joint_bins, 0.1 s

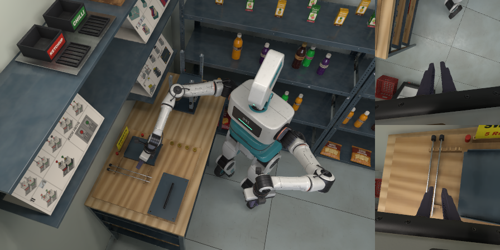R joints 102 30 -120 66 -94 59 103, 691 -303 94, 41 -17 -89, -83 -48 -29, 22. L joints 132 53 -107 88 -65 109 -87, 443 331 325, -2 0 -100, -85 53 2, 16. Torso joints 391. Base. Camera 986 489 1727, -36 -42 -83, -75 66 -1

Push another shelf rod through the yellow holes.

126 127 128 124 128 126 126 43 128 128 128 128 128 128 128 32 128 128 128 128
